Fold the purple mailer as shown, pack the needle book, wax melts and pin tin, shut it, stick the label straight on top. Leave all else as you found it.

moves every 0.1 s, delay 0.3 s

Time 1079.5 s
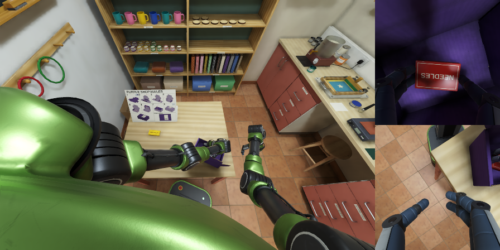C560 R608727319480596481412492547032t500475645i512524647m488524647e571649261 L542751329488598488436502577080t500548645i512451647m488451646e499643289

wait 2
Lt500490501i500508500m500508501
Lt500496500i500503500m500503500
Lt500501500i500499500m500499500
Lt500502500i500498500m500498500
Lt500503500i500497500m500497500
Lt500504500i500496500m500496500
Lt500509500i500492500m500491500
Lt500507500i500495500m500490500
Lm500491500
Lt500501500
L499498500m500501500
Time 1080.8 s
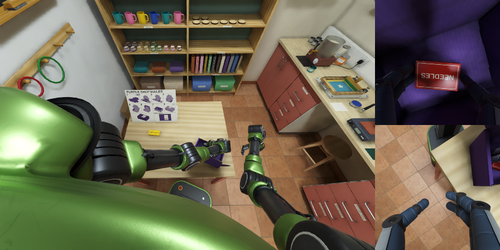C560 R608727319480596481412492547032t500475645i512524647m488524647e571649261 L542751329488598488436502577095t500556645i512444647m488445646e499643289

L498490500501500501500m500503500
L497479500
L497464503m500502500
L496454506
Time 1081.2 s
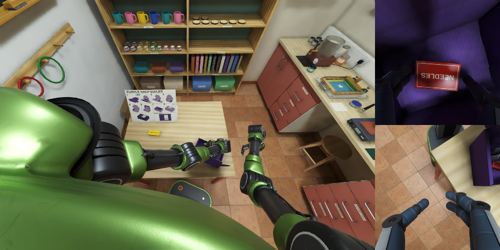C560 R608727319480596481412492547032t500475645i512524647m488524647e571649261 L542750329488598488436501577100t500559645i512443647m488440646e499643289

L496451508
L496456508
L497470505
L498483503
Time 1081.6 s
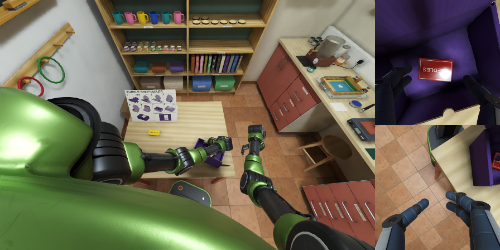C560 R608727319480596481412491547032t500475645i512524647m488524647e571649261 L541739330487599489436500577099t500559645i512443647m488442646e492648286

hold
hold
hold
hold
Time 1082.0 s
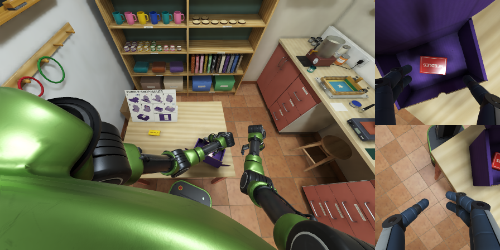C560 R608727319480596481412492547032t500475645i512524647m488524647e571649261 L541730332487599489436500577099t500559645i512443647m488442646e487650284

L492500503504491498500t500498500i500501500m500503500
L485500506507482495500t500494501i500504500m500506501
L474501512512469491500t500498501i500501500m500503501
L466502516515459488500t500493501i500505501m500506501
L461503518516451486500t500500499i500501500m500501500
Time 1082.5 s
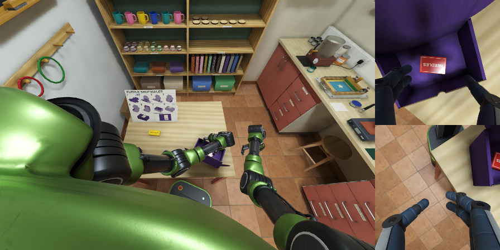C560 R608727319480596481412492547032t500475645i512524647m488524647e571649261 L540730333488599490433499574098t500558645i512443647m488443646e485651284

L459503520516447484500m500499500
L459503520514445482500
L459503520512445482500t500501500m500499500
L460503519509444482500
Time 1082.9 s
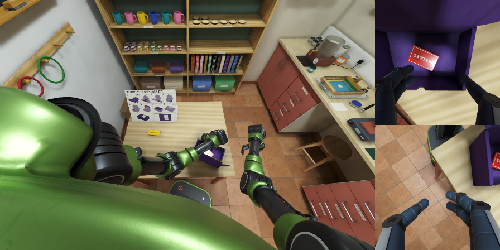C560 R608727319480596481412491547032t500475645i512524647m488524647e571649261 L532731337501600501410500544088t500553646i512447647m488448647e477654281

L461503518507443483500
L461503517505442483500
L461503517503442484500
L461503516501442485500
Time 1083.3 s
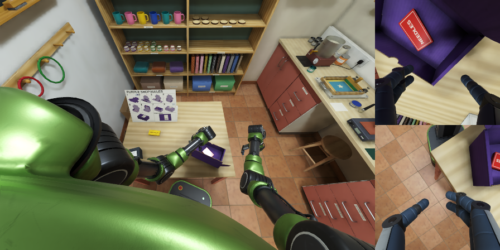C560 R608727319480596481412492547032t500475645i512524647m488524647e571649261 L520732344514597521403518485092t500555645i512446647m488446647e467657278

L462502516499442485500
L461502515497442486500
L461501515496442487500
L460501516496441487500
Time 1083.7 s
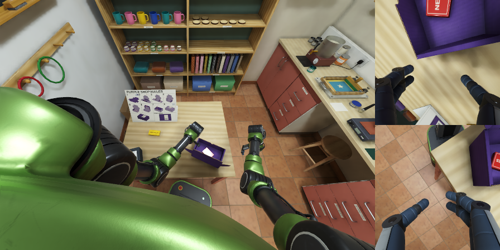C560 R608727319480596481412492547032t500475645i512524647m488524647e571649261 L508733351514593534435535432092t500555645i512446647m488446647e461658275

L460501516495441488500
L459502515495441488500
L458502515495441488500
L457502515495441489500
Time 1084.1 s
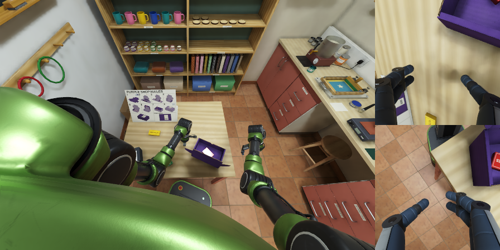C560 R608727319480596481412492547032t500475645i512524647m488524647e571649261 L495734356504593537495538407092t500555645i512446647m488446647e458658274

L456501515495441489500
L455501514495442489500
L454501514495442490500
L453501513495441490500
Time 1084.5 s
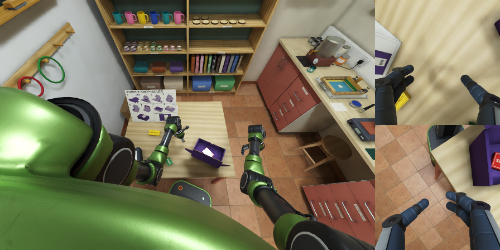C560 R608727319480596481412492547032t500475645i512524647m488524647e571649261 L482734361494595531558529424092t500555645i512446647m488446647e456658275

L453501512494441490500
L452502511494441490500
L452502511495441490500
L452502510495441490500
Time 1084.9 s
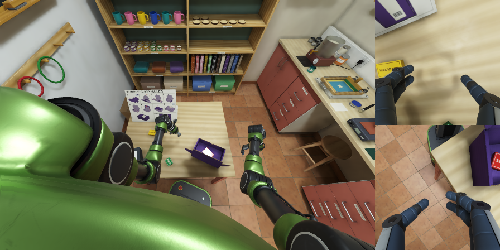C560 R608727319481596481412492547032t500475645i512524647m488524647e571649261 L465735366488598517597515482092t500555645i512446647m488446647e453658276

L452502509495441489500
L452502508495442489500
L452502508495442489500
L453503508495443488500
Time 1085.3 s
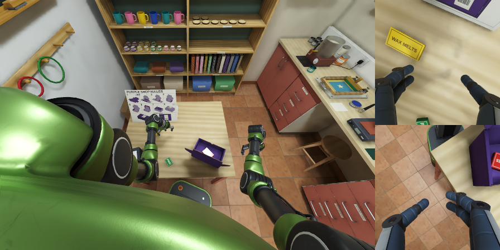C560 R608727319481596481412492547032t500475645i512524647m488524647e572649261 L452736369492600505592505538092t500555645i512446647m488446647e452658277

L456503508496445488500
L463502506497454489500
L471502504498464492500
L482500502499477495500
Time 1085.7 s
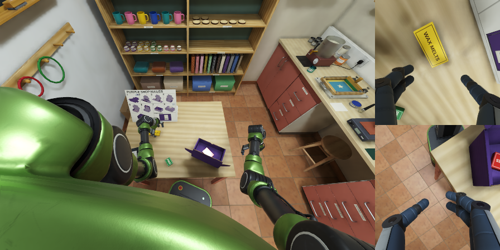C560 R609727319481596481412492547032t500475645i512524647m488524647e572649261 L436737372505600497551500586092t500555645i512446647m488446647e449658279

hold
hold
hold
hold
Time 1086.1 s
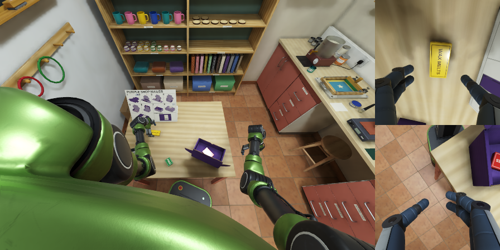C560 R609727319481596481412492547032t500475645i512524647m488524647e572649261 L426738374517599499508500600092t500555645i512446647m488446647e447657281

hold
hold
hold
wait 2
L501509499500502500500t500491500i500508500m500507500
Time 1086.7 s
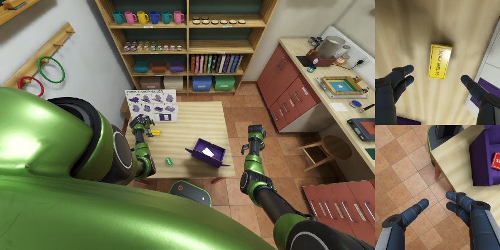C560 R609727319481596480412492547032t500475645i512524647m488524647e572649261 L426738374517598499504500600092t500555645i512446647m488446647e447657280

L502519499500504500500t500488500i500512500m500511500
L502526499500505500500t500488500i500512500m500511500
L502529499500504500500t500488500i500512500m500511500
L501528499500503500500t500488500i500512500m500512500
L501524499t500488500i500512500m500512500
L500516498t500494500i500511500m500512500
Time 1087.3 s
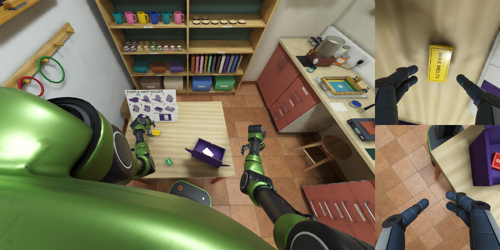C560 R609727319481596481412492547032t500475645i512524647m488524647e572649261 L426743374517598499507500600072t500545645i512456647m488455647e446657283

L500508499t500496499i500503499m500503499
L500503498t500493498i500505499m500503499
Lt500488497i500507498m500505498
Lt500489498m500506499
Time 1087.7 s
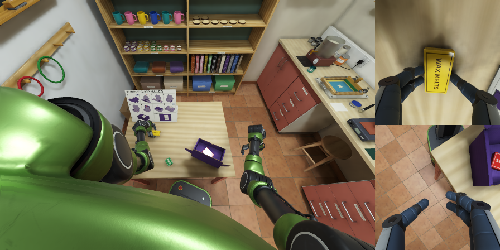C560 R609727319481596481412492547032t500475645i512524647m488524647e572649261 L426751374517598498510500599047t500533646i512468647m488469647e444655287

Lt500489498i500509499m500507499
hold
Lm500508499
hold
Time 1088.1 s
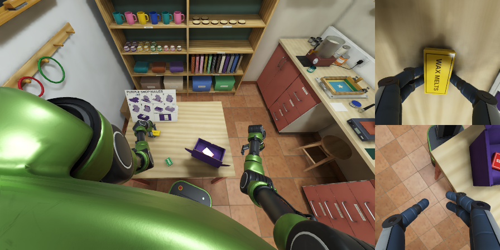C560 R608727319481596481412492547032t500475645i512524647m488524647e571649261 L426751375517599498510500600046t500531645i512468646m488468646e444655288

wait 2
L500500498
L500491498
L500481498
L500472499
L500469499
L500476499
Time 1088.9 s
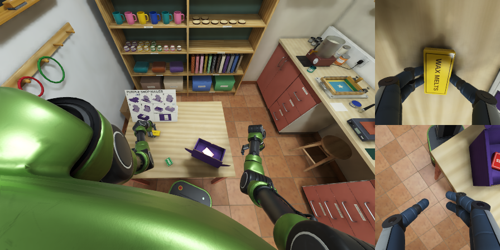C560 R609727319481596480412492547032t500475645i512524647m488524647e572649261 L426750374517599498510501599045t500531645i512468646m488468647e444655287

hold
L500494499
hold
hold
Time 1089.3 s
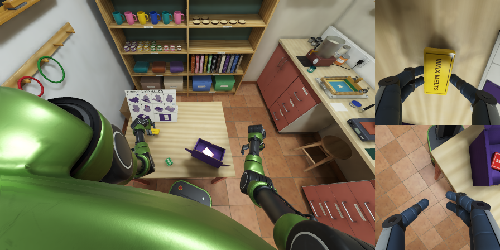C560 R608727319481596480412492547032t500475645i512524647m488524647e572649261 L426742374517599498510500599045t500531645i512468646m488468647e446657283

hold
L514497495500506500500
L529494489500513501500
L549491482500523502500
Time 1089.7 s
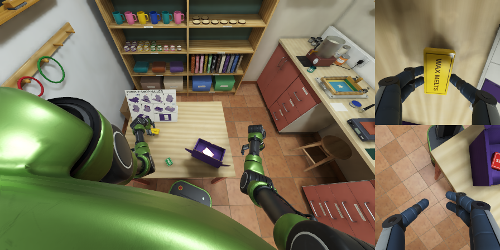C560 R609727319481596480412492547032t500475645i512524647m488524647e572649261 L426741374517598498510500599045t500531645i512468646m488468647e446657282

L564489477500531502500
L574488473500536502500
L578487471500538501500
L579487470500539500500
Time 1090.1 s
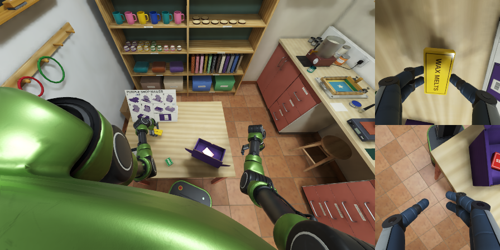C560 R609727319481596480412492547032t500475645i512524647m488524647e572649261 L436740371515599495526501597045t500531645i512468646m488468647e448657279

L580486470500539499500
L580486469499540498500
L580486468499540498500
L579487467499540497500
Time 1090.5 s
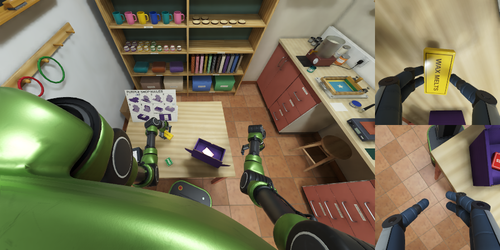C560 R608727319481596480412492547032t500475645i512524647m488524647e571649261 L460736362510599490563502578045t500531645i512468646m488468647e452658271

L579487467499539497500
L579488466499539497500
L579488465499539497500
L579490464498539497500
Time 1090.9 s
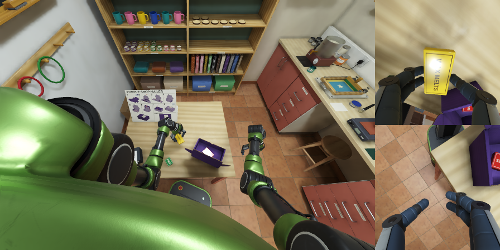C560 R608727319481596480412492547032t500475645i512524647m488524647e571649261 L489731351505599486592501539045t500531645i512468646m488468647e454659269

L579492463498539498500
L577494463499538499500
L574497464499536500500
L562504469499530500500
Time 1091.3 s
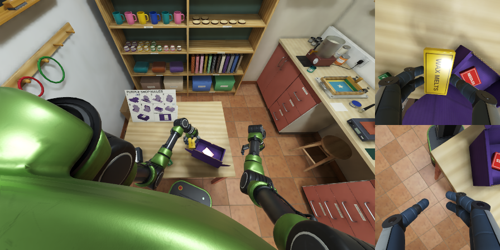C560 R608727319481596480412492547032t500475645i512524647m488524647e571649261 L514728340500599483600500496045t500531645i512468646m488468647e458658274

L549513474499522500500
L532527481500513500500
L520537487500507499500
L510539492
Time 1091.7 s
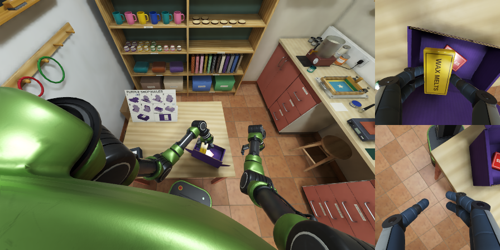C560 R608727319481596480412492547032t500475645i512524647m488524647e571649261 L533729331494598484594500465045t500531645i512468646m488468647e465657280

L505535495
L502529497
L501523498
L500515499
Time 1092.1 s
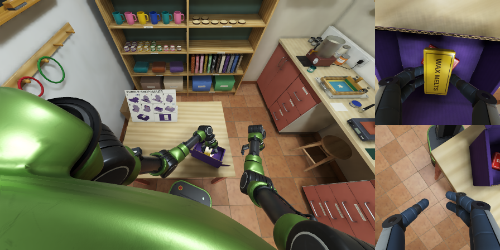C560 R608727319481596481412492547032t500475645i512524647m488524647e571649261 L540741327492598484590500457045t500531645i512468646m488468647e473654285

hold
hold
hold
hold
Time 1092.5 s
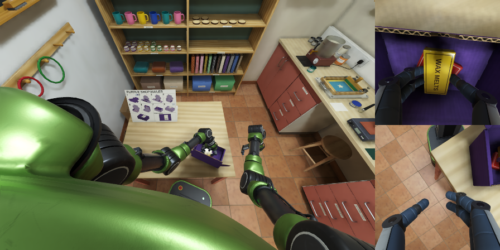C560 R608727319481596481412492547032t500475645i512524647m488524647e571649261 L540747327492598484590500457045t500531645i512468646m488468647e475653287

L499499500
hold
hold
hold
hold
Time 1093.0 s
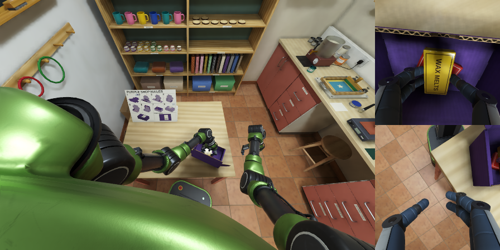C560 R608727319481596481412492547032t500475645i512524647m488524647e571649261 L541747327492599485590500457045t500531645i512468646m488468647e475653288

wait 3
Lt500491498
Lt500496499i500504499m500504499
Lt500501500i500499500m500499500
Lt500501500i500498500m500498500
Lt500502500i500497500m500497500
Lt500503500i500496500m500496500
Lt500508500i500492500m500493500
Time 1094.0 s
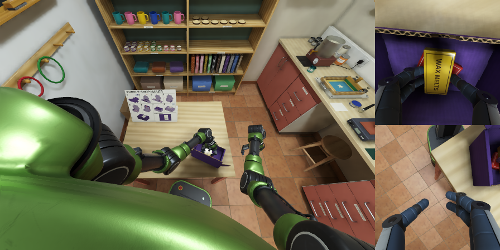C560 R608727319480596481412492547032t500475645i512524647m488524647e571649261 L540747327493598484590500457048t500532645i512468646m488468647e475653287

Li500492500
Lm500496500
hold
Li500499500
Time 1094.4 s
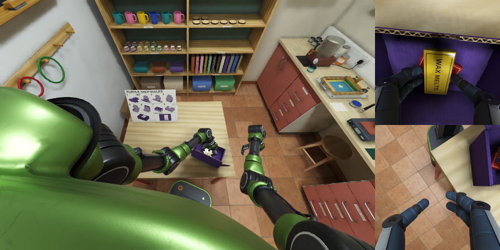C560 R608727319480596481412492547032t500475645i512524647m488524647e571649261 L540747327493598484590500457060t500539645i512461646m488461647e475653287

L499493499i500501500
L499484499
L500473503
L500465508
L500462512
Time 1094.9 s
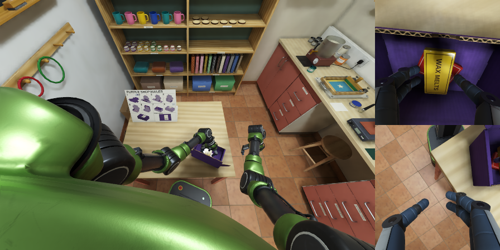C560 R608727319480596481412492547032t500475645i512524647m488524647e571649261 L540746327493598484590500457064t500541645i512459646m488460647e474654286

L500463514
L500471511
L500482507
hold
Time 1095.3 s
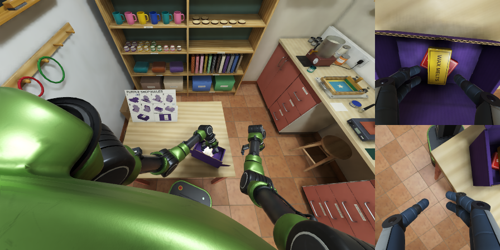C560 R608727319480596481412492547032t500475645i512524647m488524647e571649261 L541737329493599484590499457064t500541645i512459646m488460647e473654285

hold
hold
hold
L494498503504508499500t500505500i500496500m500495500
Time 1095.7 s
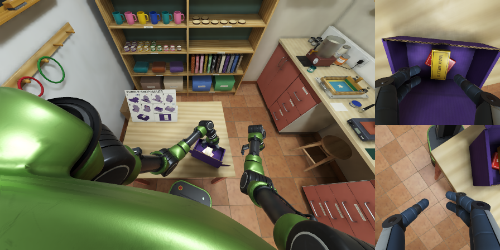C560 R608727319480596481412492547032t500475645i512524647m488524647e571649261 L541730332493598484590500457064t500541645i512459646m488460647e472654286

L488496507509517497500t500514500i500487500m500487500
L479494512515529494500t500519500i500482500m500482500
L472493516520539492500t500515500
L466492518523547492500t500508500i500492500
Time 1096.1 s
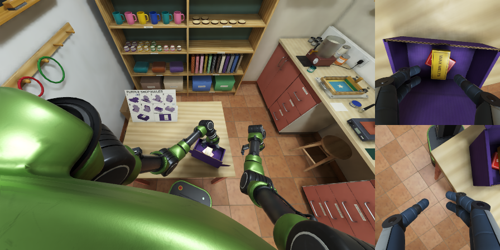C560 R608727319480596481412492547032t500475645i512524647m488524647e571649261 L541730332493599485589500455065t500541645i512459646m488459647e472654286

L463491520525551493500
L461491519525553496500
L460491518525554498500m500499500
L458491516524555501500
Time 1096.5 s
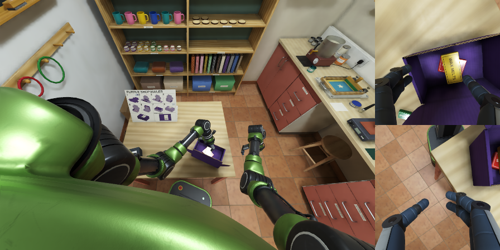C560 R608727319480596481412492547032t500475645i512524647m488524647e571649261 L532727339501599510561508421101t500560645i512441646m488442647e465657280

L456492515522555503500
L453493511520555507500
L451495507518555511500
L447498500514555515500
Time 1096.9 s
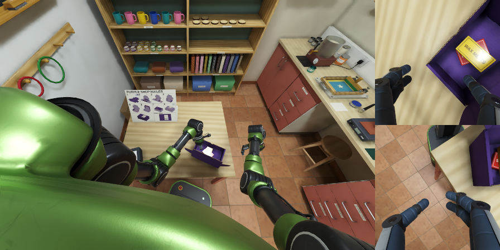C560 R608727319480596481412492547032t500475645i512524647m488524647e571649261 L519725346517593533508532405102t500560645i512441647m488441647e458658272

L445502494510555520500
L443506487504554525500
L442510481500552529500
L442511475496551531500
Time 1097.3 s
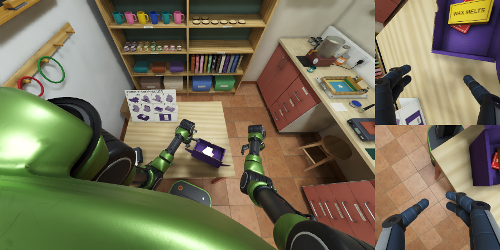C560 R608727319480596481412492547032t500475645i512524647m488524647e571649261 L506723348528589536457546422102t500560645i512441647m488441647e454659267

L444513470493550532500
L450513465491550531500
L456514461489551528500
L464515458488553523500
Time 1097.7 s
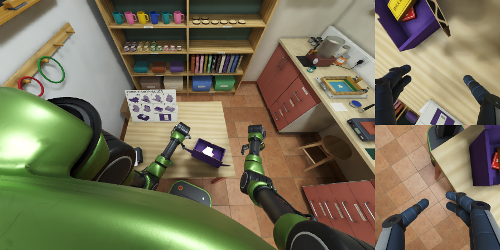C560 R608727319480596481412492547032t500475645i512524647m488524647e571649261 L488726343520595523411528464102t500560645i512441647m488441647e451659260

L470516455487555518500
L476516454485555512500
L480516454485553508500
L485514460486545504500
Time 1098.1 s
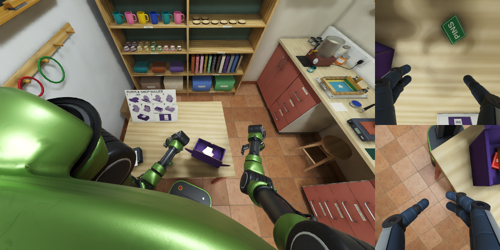C560 R608727319481596481412492547032t500475645i512524647m488524647e571649261 L472731331498600507402497518102t500560645i512441647m488441647e445658252

L489512468488535502500
L494507480492522500500
hold
L499501496
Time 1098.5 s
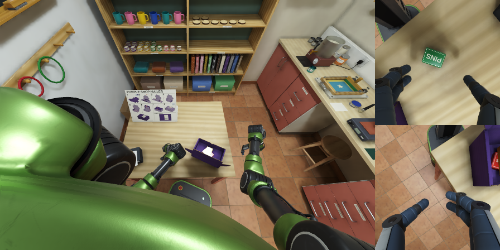C560 R609727319481596481412492547032t500475645i512524647m488524647e572649262 L465736315487599493433496574102t500560645i512441647m488441647e434653240

hold
hold
hold
hold
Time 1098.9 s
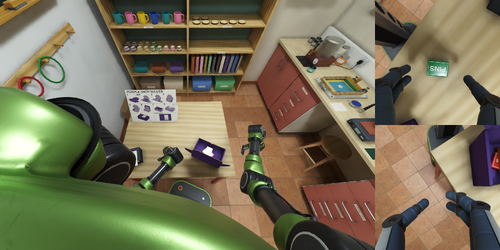C560 R609727319481596481412492547032t500475645i512524647m488524647e572649262 L464738312486598490444500583102t500560645i512441647m488441647e433653238

L499509498500501500500t500495500i500504500m500504500
L499519498t500487500i500512500m500512500
L500527498500502500500t500487500i500512500m500512500
L500529498t500487500i500512500m500512500
L500528499t500488500i500512500m500512500
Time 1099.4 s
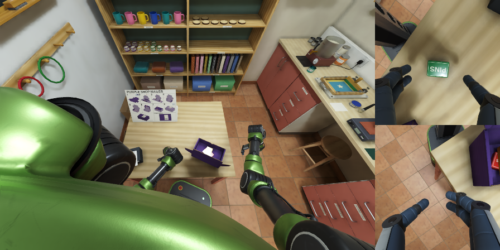C560 R609727319481596481412492547032t500475645i512524647m488524647e572649262 L464739311486598490444500583098t500558645i512443647m488443647e433652238

L500525499t500488500i500512500m500512500
L500517499t500490500i500512500m500512500
L500509499t500497500i500502500m500502500
Lt500494499i500504499m500504499
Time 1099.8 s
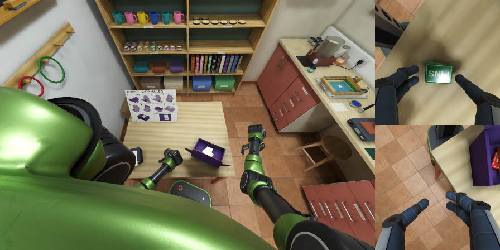C560 R609727319481596481412492547032t500475645i512524647m488524647e572649261 L464748311486598490445500584066t500541645i512458647m488458647e435654240

Lt500493499
Lt500491499i500507500m500506500
Lt500490499i500507500m500507500
Li500508500
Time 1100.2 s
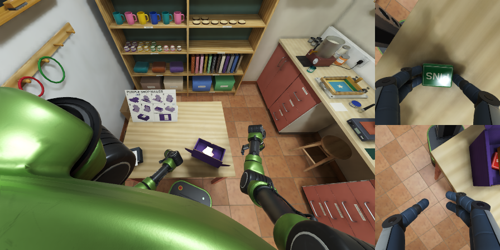C560 R609727319481596481412492547032t500475645i512524647m488524647e572649262 L464751311486598490445501584056t500536645i512463646m488463646e436654242

Lt500489498i500509499m500509500
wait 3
L499500499
L499492499
L499481499
L500472499
L500470499
L499478499
